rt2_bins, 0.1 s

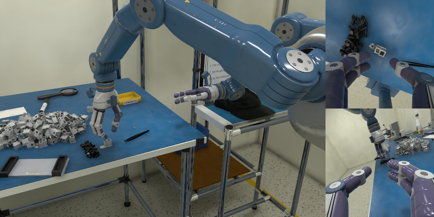R 582 167 128, 0 100 0, 95 0 -31, 29, tips 0 -24 146, 12 22 146, -12 22 146. L 589 443 59, 0 0 -100, 42 -91 0, 34, tips 0 26 145, 12 -25 146, -12 -25 146. Camera -348 734 564, 81 -43 -40, -46 -89 1

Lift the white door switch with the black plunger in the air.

0 128 128 128 128 128 128 196 128 128 128 128 128 128 128 128 128 128 128 123 128 128 127 186 128 128 128 128 128 128 128 128 128
